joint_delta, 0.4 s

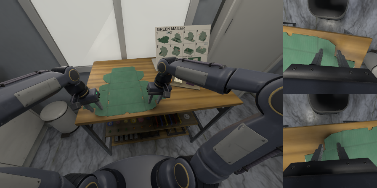R joints 1 12 22 103 -14 70 24, 395 -128 32, -1 18 -98, -3 98 18, 40. L joints -10 7 0 105 -10 70 16, 387 180 31, 1 -18 -98, -3 98 -18, 41. Torso joints 273. Base. Camera 49 -11 486, 67 -9 -74, -14 -99 0

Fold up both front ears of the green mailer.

R483511504502497490523500 L487510508503502492521500 B500500500
